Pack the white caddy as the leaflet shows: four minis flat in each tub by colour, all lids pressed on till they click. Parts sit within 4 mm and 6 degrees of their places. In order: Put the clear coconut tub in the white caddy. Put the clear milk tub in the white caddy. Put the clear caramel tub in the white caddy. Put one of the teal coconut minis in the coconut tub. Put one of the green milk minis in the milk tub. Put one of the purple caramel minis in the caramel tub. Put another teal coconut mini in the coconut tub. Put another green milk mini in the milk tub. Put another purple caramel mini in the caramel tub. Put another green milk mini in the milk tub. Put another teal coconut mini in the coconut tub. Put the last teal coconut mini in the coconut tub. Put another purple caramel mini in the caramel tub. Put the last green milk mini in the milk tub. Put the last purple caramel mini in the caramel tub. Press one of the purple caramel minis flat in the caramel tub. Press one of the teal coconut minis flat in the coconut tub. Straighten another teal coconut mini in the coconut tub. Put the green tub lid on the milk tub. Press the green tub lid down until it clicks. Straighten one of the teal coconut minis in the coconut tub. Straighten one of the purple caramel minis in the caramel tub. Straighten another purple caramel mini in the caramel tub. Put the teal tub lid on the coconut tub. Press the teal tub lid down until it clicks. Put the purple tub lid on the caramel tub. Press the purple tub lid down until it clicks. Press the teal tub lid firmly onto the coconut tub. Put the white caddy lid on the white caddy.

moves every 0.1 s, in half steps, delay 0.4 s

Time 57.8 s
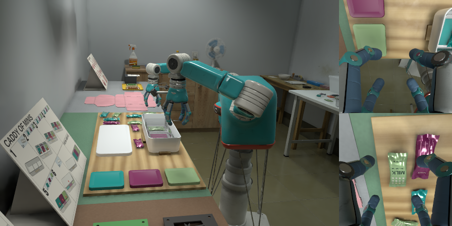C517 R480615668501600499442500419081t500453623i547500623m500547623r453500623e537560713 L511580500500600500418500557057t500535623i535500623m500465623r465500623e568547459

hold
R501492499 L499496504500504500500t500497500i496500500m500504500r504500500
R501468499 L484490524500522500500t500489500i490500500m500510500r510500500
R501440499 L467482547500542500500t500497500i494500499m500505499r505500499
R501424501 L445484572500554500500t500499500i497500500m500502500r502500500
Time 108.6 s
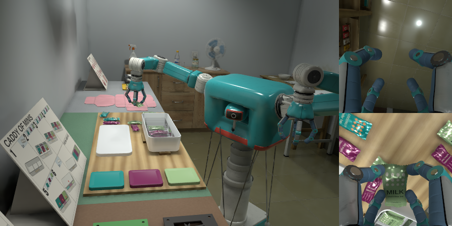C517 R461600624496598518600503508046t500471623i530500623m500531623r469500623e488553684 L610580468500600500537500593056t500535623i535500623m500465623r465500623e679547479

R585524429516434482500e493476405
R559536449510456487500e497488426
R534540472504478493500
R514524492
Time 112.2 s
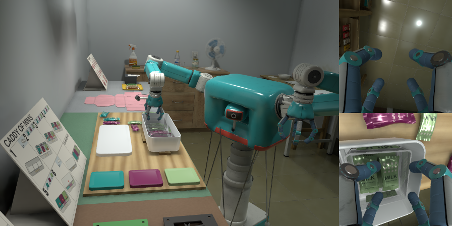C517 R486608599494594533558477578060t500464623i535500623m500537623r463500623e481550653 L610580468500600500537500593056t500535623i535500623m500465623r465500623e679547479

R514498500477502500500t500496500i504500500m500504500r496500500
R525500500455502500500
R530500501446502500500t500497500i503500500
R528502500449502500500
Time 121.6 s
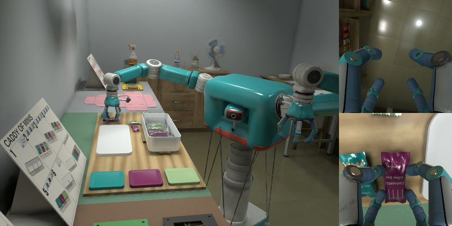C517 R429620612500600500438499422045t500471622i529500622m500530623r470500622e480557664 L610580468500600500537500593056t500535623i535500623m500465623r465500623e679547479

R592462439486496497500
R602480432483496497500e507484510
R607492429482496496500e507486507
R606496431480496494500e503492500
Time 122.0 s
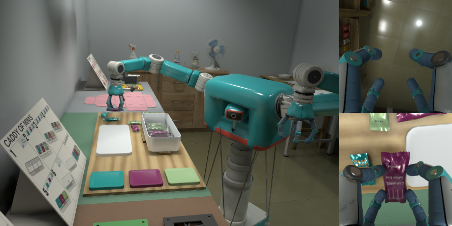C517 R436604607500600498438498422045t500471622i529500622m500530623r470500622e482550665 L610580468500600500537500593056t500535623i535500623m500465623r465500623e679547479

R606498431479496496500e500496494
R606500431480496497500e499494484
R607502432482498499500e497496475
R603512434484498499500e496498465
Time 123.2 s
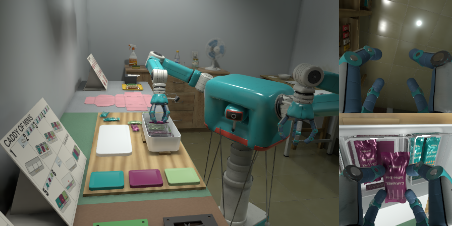C517 R495607566505594466443475422045t500471622i529500622m500530623r470500622e483546656 L610580468500600500537500593056t500535623i535500623m500465623r465500623e679547479

R504502501499500499500
R507508501500502497500
R506524503
R504540501
R500538500
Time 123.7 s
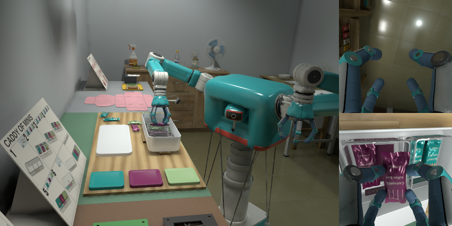C517 R496608566505594465442475422045t500471622i529500622m500530623r470500622e482547655 L610580468500600500537500593056t500535623i535500623m500465623r465500623e679547479

R500528500
R501514501
hold
hold
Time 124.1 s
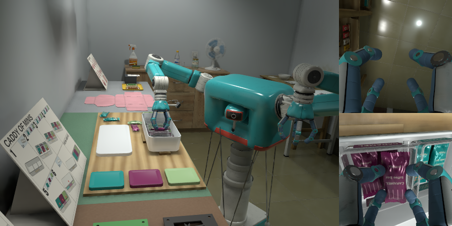C517 R497615566506594466441476423045t500471622i529500622m500530623r470500622e481549655 L610580468500600500537500593056t500535623i535500623m500465623r465500623e679547479

hold
Rt500505499i491500498m500491497r509500498
Rt500501500i497500500m500496499r503500500
Rt500496501i503500501m500503500r497500501
Rt500494501i506500501m500505500r495500501
Ri506500500m500506500r495500500
R500498500r494500500
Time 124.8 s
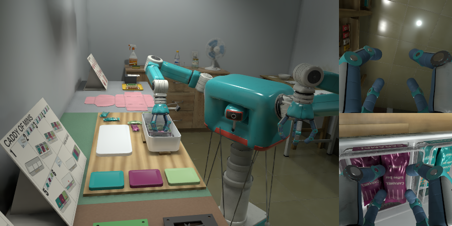C517 R497618566506594466441475423045t500471622i529500622m500530623r470500622e481551654 L610580468500600500537500593056t500535623i535500623m500465623r465500623e679547479

Ri502500500m500502500
Rr496500501
R501488501m500499500r496500501
R501468501
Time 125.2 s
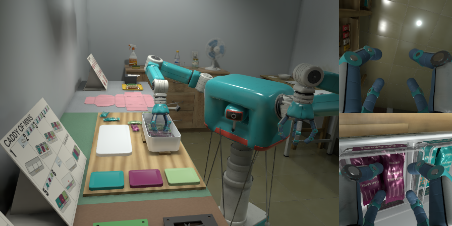C517 R497618566506594466442475423053t500467623i533500623m500533623r468500623e481551654 L610580468500600500537500593056t500535623i535500623m500465623r465500623e679547479

R501450501r499500500e507476510
R501442501r502500500e508472508
R501454501e507478507
R500478500e503492503
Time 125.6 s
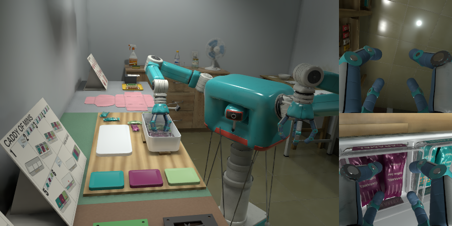C517 R497617566506594466441476423056t500465623i535500623m500535623r464500623e481551654 L610580468500600500537500593056t500535623i535500623m500465623r465500623e679547479

R500494500
hold
hold
R490480521503500500500t500492500i508500500m500508500r492500500
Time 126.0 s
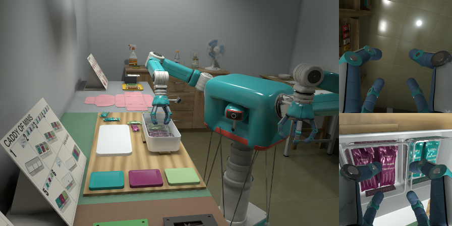C517 R497607566506594465441475423056t500465623i535500623m500535623r464500623e483546656 L610580468500600500537500593056t500535623i535500623m500465623r465500623e679547479

R473466544507502501500t500487500i513500500m500513500r487500500
R455470574511504503500
R441482593516504501500i507500500
R432490605518504501500e517498571
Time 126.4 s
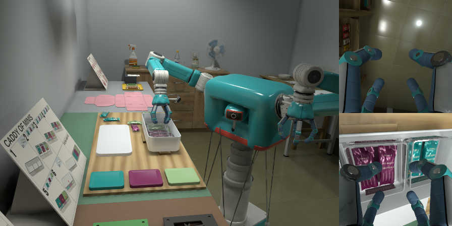C517 R497606566506594466442476423056t500465623i535500623m500535623r465500623e483546656 L610580468500600500537500593056t500535623i535500623m500465623r465500623e679547479

R431496609523504503500i501500500
R432498607524506504500
R431500606524506504500
R434506600523504503500
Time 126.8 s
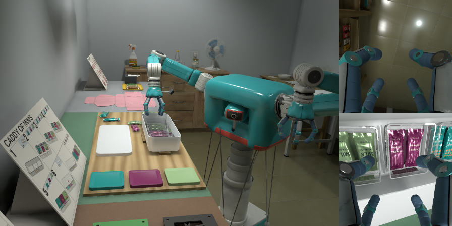C517 R486601584504597475440482422080t500453623i547500623m500547623r453500623e485545668 L610580468500600500537500593056t500535623i535500623m500465623r465500623e679547479

R441520593520504503500
R458544568513504504500
R475564540e503512514
R489566517
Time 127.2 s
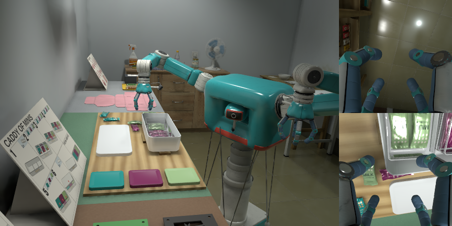C517 R470601608502600491437494422081t500453623i547500623m500547623r452500623e489545681 L610580468500600500537500593056t500535623i535500623m500465623r465500623e679547479

R497556503
R501532499
R503508500500500500500
hold
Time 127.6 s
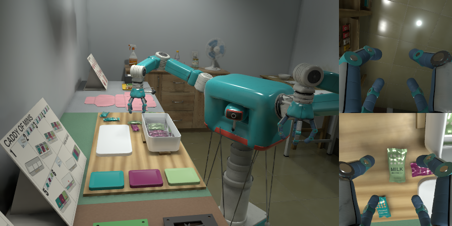C517 R462612621500600499436499424081t500453623i547500623m500547623r452500623e491548687 L610580468500600500537500593056t500535623i535500623m500465623r465500623e679547479

hold
R487506496
R479518493503498500500
R486532494
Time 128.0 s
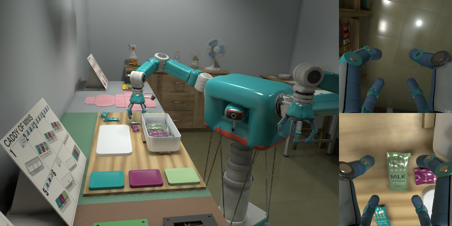C517 R462619621500600499436499423081t500453623i547500623m500547623r452500623e490550687 L610580468500600500537500593056t500535623i535500623m500465623r465500623e679547479

R496540499
R500532500
R501518499
hold
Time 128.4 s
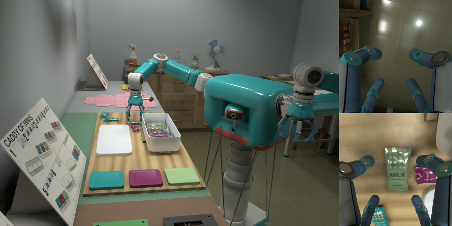C517 R459622620500600500436501423081t500453623i547500623m500547623r452500623e489551685 L610580468500600500537500593056t500535623i535500623m500465623r465500623e679547479

R501502501
Rr501500500
Ri501500500
Rt500504500i496500500m500496500r504500500
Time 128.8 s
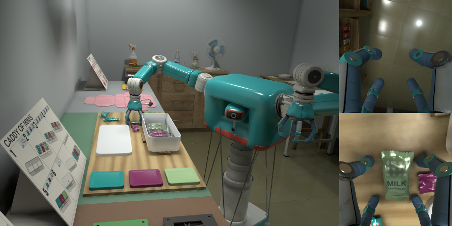C517 R459627619500600500436500423081t500453623i547500623m500547623r452500623e487554683 L611580468500600500537500593056t500535623i535500623m500465623r465500623e679547479

R501496501t500512500i488500500m500488500r512500500
R501490501m500488500
Rt500512500i488500500m500488500r512500500
Rt500512500i488500500m500488500r512500500
Rt500506500i490500500m500493500r511500500
Rt500500499i501500500m500499500r505500500
R499498501t500505498i496500499m500496499r503500499
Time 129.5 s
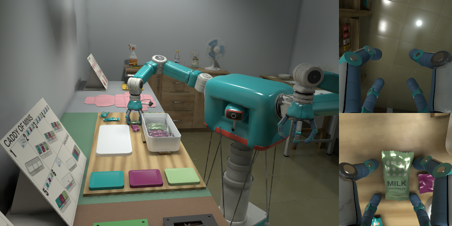C517 R459627619500600500436500423064t500461624i539500623m500539623r460500623e487553684 L610580468500600500537500593056t500535623i535500623m500465623r465500623e679547479

Rt500509497i491500497m500491497r507500497
Ri489500497
Rt500506499r508500498
Rt500506499m500491498r509500498
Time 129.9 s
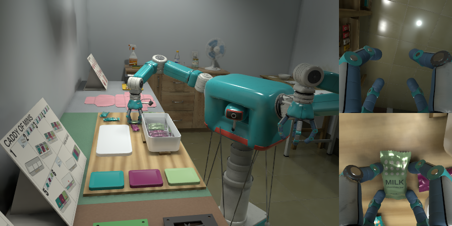C517 R459626619500600500436500423051t500467624i533500624m500532624r468500624e488553684 L610580468500600500537500593056t500535623i535500623m500465623r465500623e679547479

Rt500507498i491500498m500490497r510500497
Rt500508497i490500497m500489496r511500496
R501494501
R503470500
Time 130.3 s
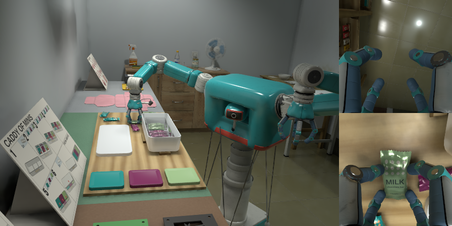C517 R459626620500600500436500423047t500470623i531500623m500531623r468500623e488553684 L610580468500600500537500593056t500535623i535500623m500465623r465500623e679547479

R501440499
R507420496
R514414492e510474501
R524420484500498500500e508472497
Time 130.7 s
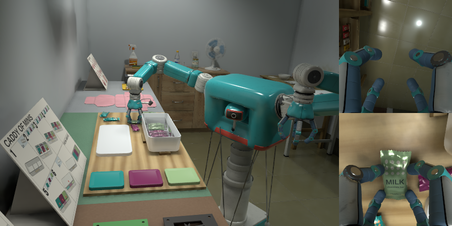C517 R459626620500600501436501423047t500470623i531500623m500531622r469500623e488553684 L610580468500600500537500593056t500535623i535500623m500465623r465500623e679547479

R530430479499490499500e506478494
R530450479494460500500e504488499
R527470482490430501500e504496504
R524480484487418501500e504498507
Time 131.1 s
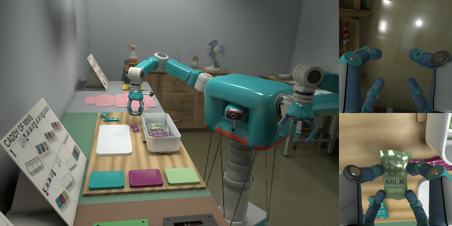C517 R460611618500600500436500423047t500470623i531500623m500531622r469500623e490549685 L610580468500600500537500593056t500535623i535500623m500465623r465500623e679547479

R521484484489414503500
R521488484489414506500
R523490486487416507500
R523494489486416508500
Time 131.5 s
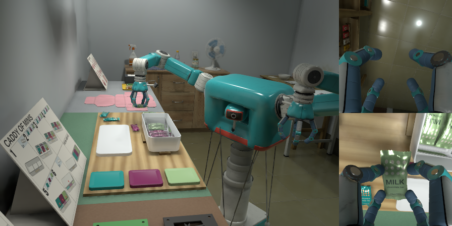C517 R466600614500600496461497408047t500470623i531500623m500531622r469500623e491546685 L610580468500600500537500593056t500535623i535500623m500465623r465500623e679547479

R521494487486416511500
R523496486486416514500
R525496483484416516500e504502507
R527498482486416517500e504498504
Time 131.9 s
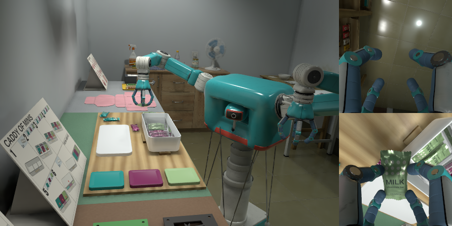C517 R471597610502599488525488404047t500470623i531500623m500531622r469500623e491546687 L610580468500600500537500593056t500535623i535500623m500465623r465500623e679547479

R528498480484418518500
R528500480486418520500
R530502482486418523500
R528504480484418524500
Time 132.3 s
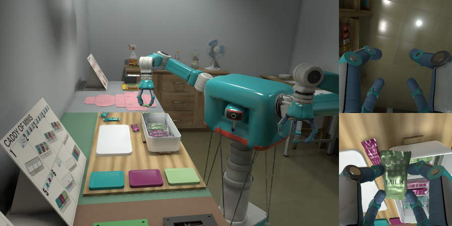C517 R476597606503598478578484440047t500470623i531500623m500531622r469500623e492547689 L610580468500600500537500593056t500535623i535500623m500465623r465500623e679547479

R527504482483420525500
R527506482483420528500
R525510483483422528500e500504503
R527516482483426528500e499504499
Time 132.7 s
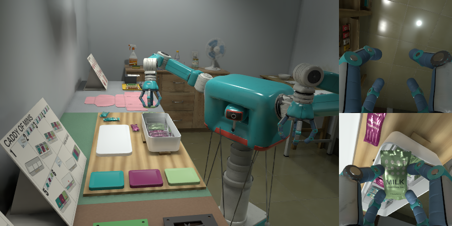C517 R482598602505595470600495500047t500470623i531500623m500531622r469500623e492548689 L610580468500600500537500593056t500535623i535500623m500465623r465500623e679547479

R527524482486438525500e496506496
R521538484493464516500
R516544490497488506500
R510530496
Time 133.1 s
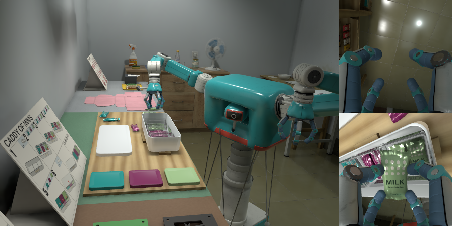C517 R488600597507592462581517556047t500470623i531500623m500531622r469500623e492550690 L610580468500600500537500593056t500535623i535500623m500465623r465500623e679547479

hold
hold
Rt500507499i489501497m500489498r511501497
R500500500
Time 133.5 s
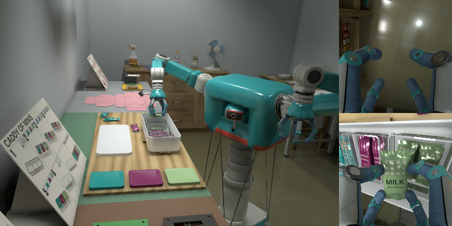C517 R492608593507591458558530576047t500470623i531500623m500531622r469500623e490552688 L610580468500600500537500593056t500535623i535500623m500465623r465500623e679547479

R501520499i489501497m500489497r511501496
R503540497t500507498i489501497r511501496
R503540497i489501497r511501496
R500530500i489501497r511501496
R501516501500500500500i489501497r511501497
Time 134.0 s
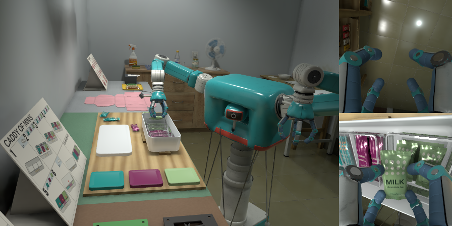C517 R493609593507590458558531575046t500470623i531500623m500530623r469500623e490552688 L610580468500600500537500593056t500535623i535500623m500465623r465500623e679547479

Ri489501496r511501496
Ri491501497m500490498r511501497
Ri491501497r511501497
Rt500505499i493501498m500493498r508501498
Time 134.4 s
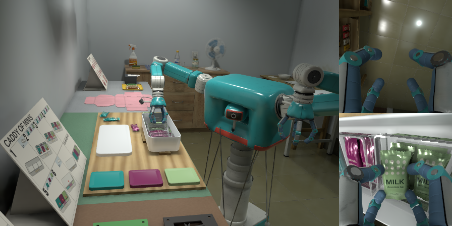C517 R493617593507590458558530575046t500470623i531500623m500530623r469500623e489555687 L610580468500600500537500593056t500535623i535500623m500465623r465500623e679547479

Rt500502499i498500499m500497499r503500499
Rt500499500i501500500m500501500r499500500
Rt500498500i502500500m500502500r498500500
Rt500497500i503500500m500503500r497500500
Rt500497500i503500500m500503500r497500500
Rt500497500
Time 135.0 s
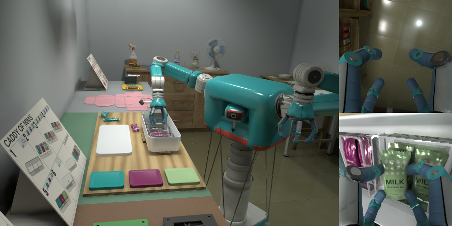C517 R493618593507590458558531575047t500470623i531500623m500531622r469500623e489555687 L610580468500600500537500593056t500535623i535500623m500465623r465500623e679547479

hold
R500496500i503500501
R500480500t500497501
R500460500i503500501
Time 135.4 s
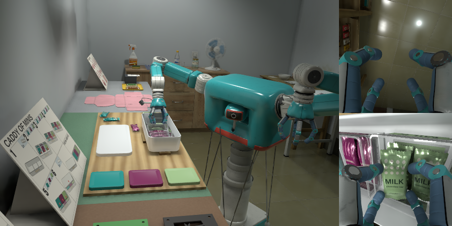C517 R493618593507590458558530575051t500468623i533500622m500533622r466500623e489555687 L610580468500600500537500593056t500535623i535500623m500465623r465500623e679547479

R501446501t500499500i499500500r501500500
R501446501i499500500
R500466500m500500501
hold
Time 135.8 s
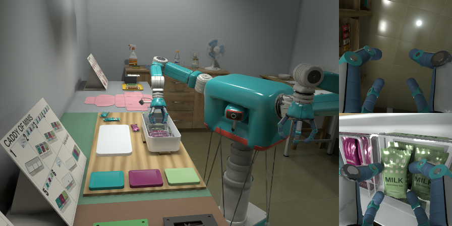C517 R493617593508590458558530576054t500466623i535500623m500534622r465500623e489555687 L610580468500600500537500593056t500535623i535500623m500465623r465500623e679547479

Rm500500501
hold
R500494503501502499500t500496500i504500500m500505500r495500500
R486482508504518493500t500487500i513500500m500513500r487500500
